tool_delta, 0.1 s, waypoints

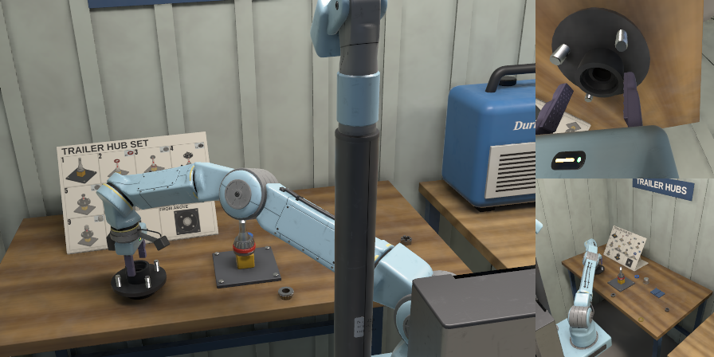R -348 710 1155, 1 100 0, -12 0 -99, 72. Base. Camera 791, -2 39 92, 100 4 0

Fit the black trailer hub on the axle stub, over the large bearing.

R500500510499500499500 B500500500
